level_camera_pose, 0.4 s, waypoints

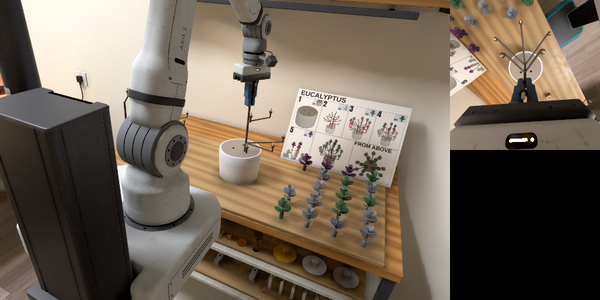R 96 315 913, 0 100 -1, -83 0 -56, 6. Base. Camera 1466, 3 48 88, 100 -5 0
R524579478500600499417500444006 B500500500

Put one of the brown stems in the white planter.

R524579478501600499417500444026
